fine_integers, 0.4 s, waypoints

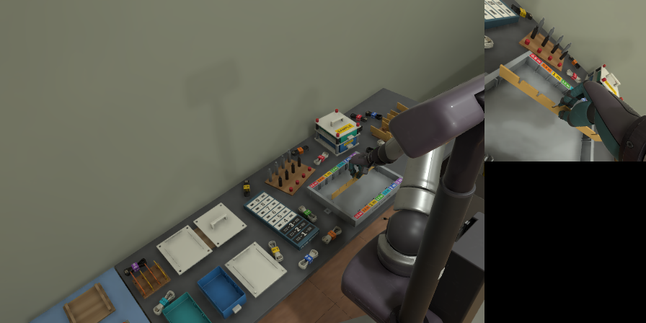R 497 -369 89, 6 -6 -100, 100 3 6, 0, tips 15 40 125, 24 54 125, 7 53 125, -10 43 56, -22 41 51. Base. Camera -220 652 1298, 63 -40 -66, -62 -77 -12
49729,-36896,8853,21307,21839,-5,0,1457,4000,12483,2377,5409,12513,650,5324,12497,-1041,4310,5570,-2192,4149,5064,0,0,0

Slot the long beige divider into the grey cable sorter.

49706,-37091,8499,21357,22334,-188,0,1579,5252,12065,2251,4859,12332,585,4631,12166,-1017,4254,5573,-2115,4067,5145,-2,2,-1
